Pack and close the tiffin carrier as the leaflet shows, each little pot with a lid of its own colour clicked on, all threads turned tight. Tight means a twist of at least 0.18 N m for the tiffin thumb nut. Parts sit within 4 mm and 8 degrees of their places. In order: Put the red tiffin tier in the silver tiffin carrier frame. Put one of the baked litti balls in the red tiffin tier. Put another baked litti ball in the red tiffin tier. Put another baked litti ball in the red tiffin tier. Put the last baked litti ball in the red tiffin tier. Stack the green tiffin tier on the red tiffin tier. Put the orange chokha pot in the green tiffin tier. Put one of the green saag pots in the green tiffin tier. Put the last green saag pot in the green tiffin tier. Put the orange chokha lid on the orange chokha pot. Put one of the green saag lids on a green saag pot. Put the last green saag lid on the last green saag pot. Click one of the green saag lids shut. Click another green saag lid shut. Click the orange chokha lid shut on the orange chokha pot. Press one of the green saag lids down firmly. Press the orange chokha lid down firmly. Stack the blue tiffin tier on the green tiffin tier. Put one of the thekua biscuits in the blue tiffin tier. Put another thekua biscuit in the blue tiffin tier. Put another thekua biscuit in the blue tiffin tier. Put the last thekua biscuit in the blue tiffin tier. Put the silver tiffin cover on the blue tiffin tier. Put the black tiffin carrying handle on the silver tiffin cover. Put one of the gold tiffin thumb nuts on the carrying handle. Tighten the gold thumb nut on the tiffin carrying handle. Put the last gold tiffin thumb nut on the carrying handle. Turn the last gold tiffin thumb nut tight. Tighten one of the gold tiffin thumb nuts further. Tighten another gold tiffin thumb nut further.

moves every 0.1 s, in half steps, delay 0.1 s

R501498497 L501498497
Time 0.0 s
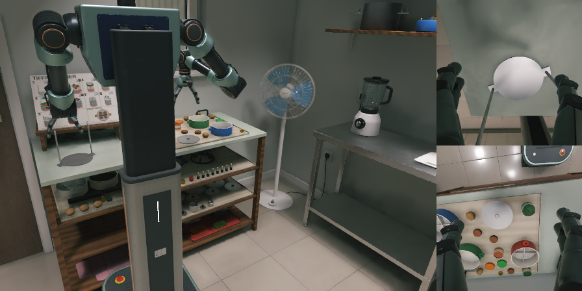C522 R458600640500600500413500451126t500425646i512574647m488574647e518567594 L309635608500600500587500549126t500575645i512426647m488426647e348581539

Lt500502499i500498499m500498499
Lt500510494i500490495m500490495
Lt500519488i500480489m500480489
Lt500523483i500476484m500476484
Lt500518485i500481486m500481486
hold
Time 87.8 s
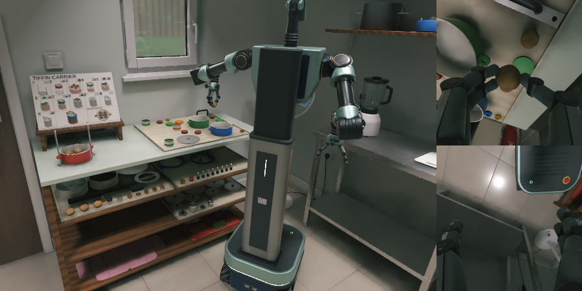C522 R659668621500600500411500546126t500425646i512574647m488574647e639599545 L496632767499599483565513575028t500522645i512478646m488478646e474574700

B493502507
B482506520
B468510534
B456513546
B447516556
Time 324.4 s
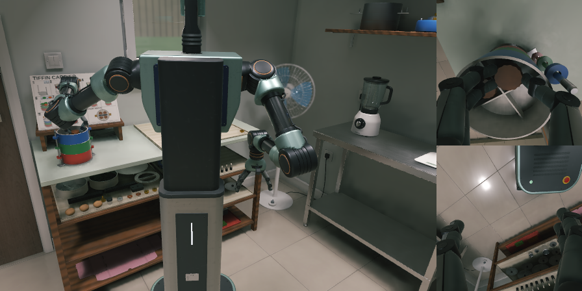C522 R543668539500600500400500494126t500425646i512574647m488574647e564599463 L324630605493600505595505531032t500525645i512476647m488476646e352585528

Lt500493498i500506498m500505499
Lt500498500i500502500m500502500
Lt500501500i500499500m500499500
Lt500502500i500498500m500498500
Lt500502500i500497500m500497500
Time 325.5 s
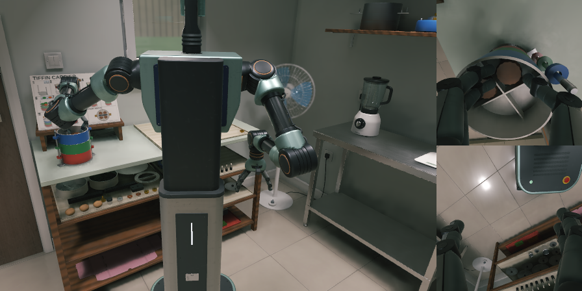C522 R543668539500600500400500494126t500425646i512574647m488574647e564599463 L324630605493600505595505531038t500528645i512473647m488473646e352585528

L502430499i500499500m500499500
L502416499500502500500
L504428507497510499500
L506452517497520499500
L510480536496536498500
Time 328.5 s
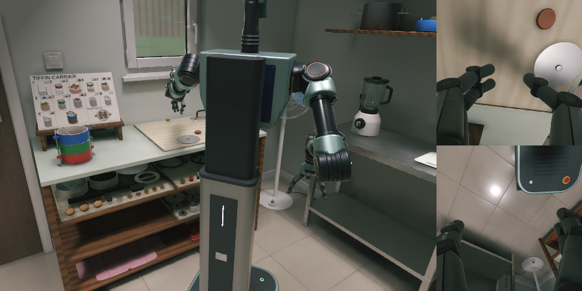C522 R603669529500600500408500538126t500425646i512574647m488574647e588599452 L449628703500600500561500421040t500529645i512472647m488472646e454580624

B509487479
hold
hold
hold
hold
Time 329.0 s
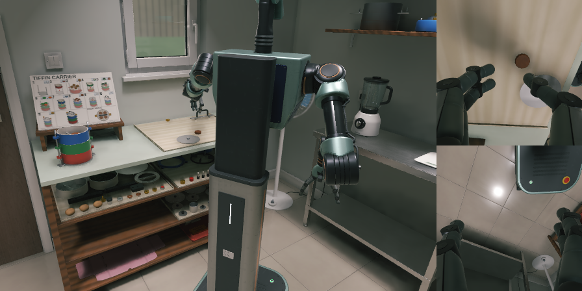C522 R610668525500600500411500545126t500425646i512574647m488574647e591599449 L469628709500600500556500417040t500529645i512472647m488472646e469580630

hold
hold
hold
hold
hold
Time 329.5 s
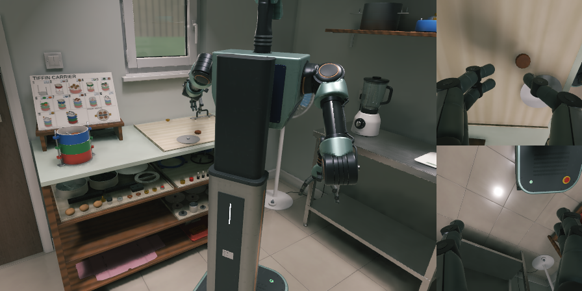C522 R611669525500600500411500545126t500425646i512574647m488574647e591599449 L470628709500600500556500417040t500529645i512472647m488472646e469580630

hold
L504516484t500506500i500494500m500494500
L507538470t500508500i500492500m500492500
L508566455
L509584453t500504500
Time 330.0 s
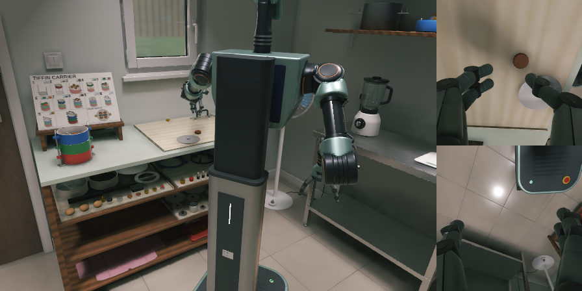C522 R611669525500600500411500545126t500425646i512574647m488574647e591599449 L470633706500600500556500417048t500533645i512468647m488468646e467584627

L506592464
L504592476
L504572488
L501550495
L499524498
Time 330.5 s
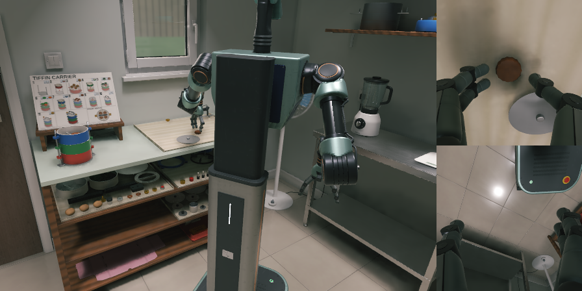C522 R611668525500600500411500545126t500425646i512574647m488574647e591599449 L472658699500600500556500417055t500537645i512464647m488465646e466595619

hold
hold
hold
Lt500496500i500504500m500504501
Lt500488500i500512500m500511501
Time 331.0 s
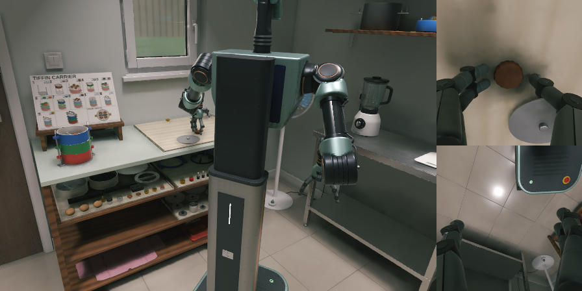C522 R611668525500600500411500545126t500425646i512574647m488574647e591599449 L472660699500600500556500417055t500537645i512464647m488465646e467595619

Lt500488500i500512500m500512500
Lt500492500i500508500m500507500
Lt500496499i500504499m500504499
Lt500492497i500507498m500506498
Lt500487496i500511497m500510497
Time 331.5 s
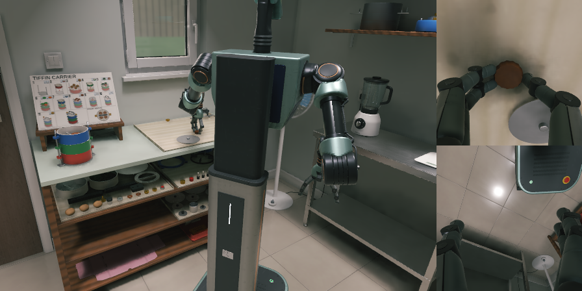C522 R611668525500600500411500545126t500425646i512574647m488574647e591599449 L472660699500600500556500417034t500526645i512474647m488475647e466595619

hold
L501494497i500511497m500509498
L501476497500502500500t500492498i500508498m500506499
L496456498500504500500
L478436495500510500500
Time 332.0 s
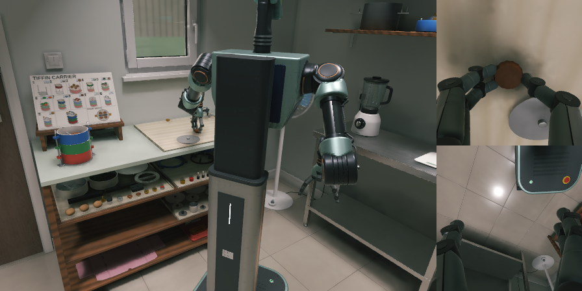C522 R611668525500600500411500545126t500425646i512574647m488574647e591599449 L472657699500600500555500416032t500525645i512475647m488477646e466595619

L456424489500520500500
L438416486500528500500t500491498
L427414483500534500500t500490497i500509498m500507498
L420418480500536500500t500488496i500510497m500508497
L419420481499538498500i500511497m500509498
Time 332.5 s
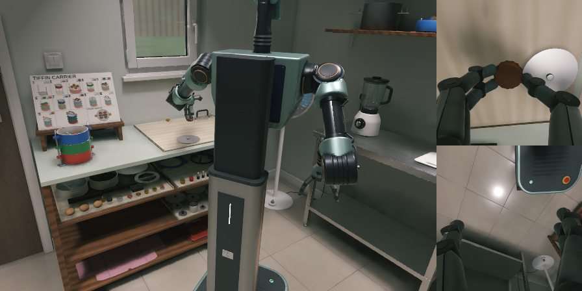C522 R611668525500600500411500545126t500425646i512574647m488574647e591599449 L457636696499600501534501406032t500525645i512475647m488477646e452589617

L419422481499540498500t500492498i500508498m500505499
L419426481500538500500t500491498i500509498m500506499
L418428480498538501500i500508498
L426436482500534500500t500492497
L445448486500526500500
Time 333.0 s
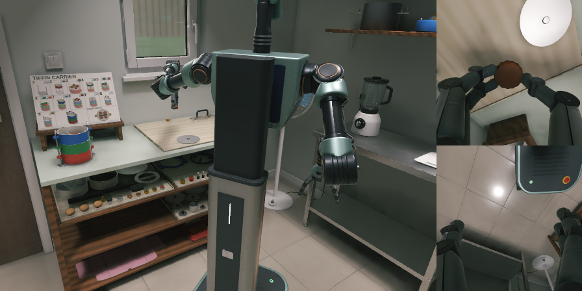C522 R611668525500600500411500545126t500425646i512574647m488574647e591599449 L434616691500600500498500400032t500525645i512475647m488477646e435575613

L463464489500518500500
L482482494500510500500
L493494497
hold
hold
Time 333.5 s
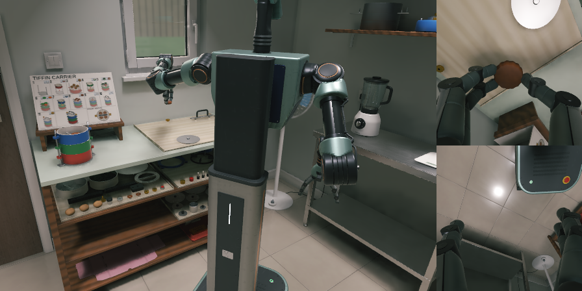C522 R611668525500600500411500545126t500425646i512574647m488574647e591599449 L427610690500600500486500401032t500525645i512475647m488477646e430568612

B500500501
B497502508
B493505520
L500496496 B488509535
B484512548
B480515558
